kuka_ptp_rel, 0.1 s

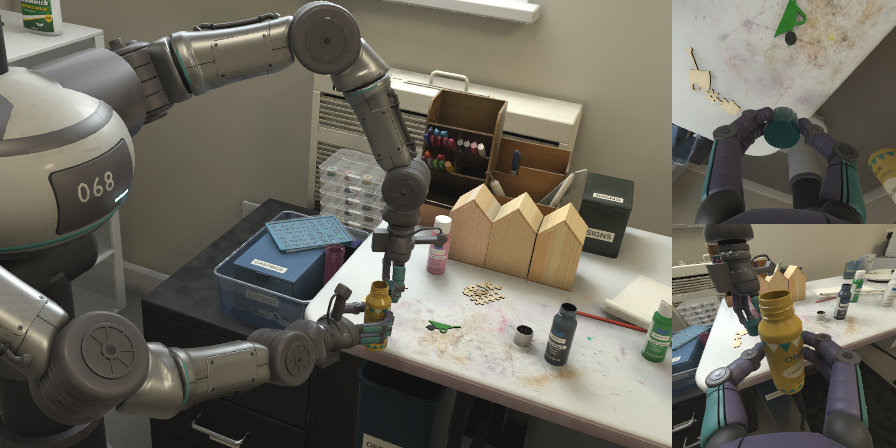R joints 49 -9 91 53 28 -9 -66, 349 225 107, 31 94 -14, 95 -32 0, 25, tips 0 -19 95, 8 18 96, -8 18 96. L joints 116 32 -4 86 -21 -27 107, 332 349 67, 0 0 -100, 49 -87 0, 20, tips 0 16 95, 8 -14 96, -8 -17 97. Torso joints 319. Camera 592 -519 660, -33 81 -48, 91 41 7

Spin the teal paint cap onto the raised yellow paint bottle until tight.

R: PTP_REL {A1 -0.01, A2 0.03, A3 0.03, A4 0.08, A5 0.00, A6 0.05, A7 -0.02}
R: GRIP(10.4)
L: PTP_REL {A1 4.90, A2 -2.23, A3 -1.94, A4 2.71, A5 2.08, A6 -1.80, A7 4.45}
L: GRIP(5.4)
